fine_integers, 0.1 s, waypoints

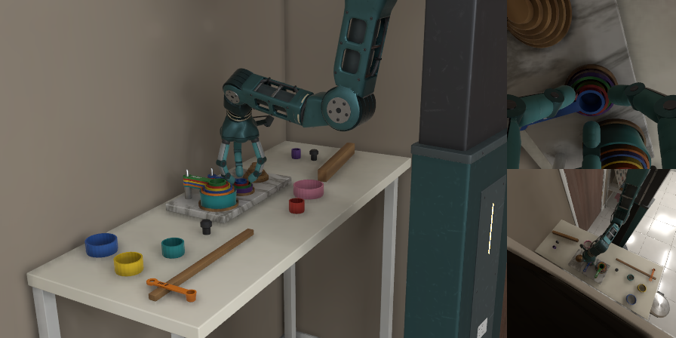R 446 -12 63, 0 0 -100, -74 67 0, 38, tips 0 -27 152, 24 14 152, -24 14 152. Base. Camera -588 1151 590, 62 -72 -31, -77 -64 -3
44621,-1164,6284,-12690,28714,-5,3811,0,-2705,15201,2380,1374,15223,-2383,1376,15247,0,0,0

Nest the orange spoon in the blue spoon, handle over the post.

44627,-1106,7374,-12682,28719,-8,3824,0,-2766,15280,2350,1326,15219,-2352,1327,15243,72,-2,9
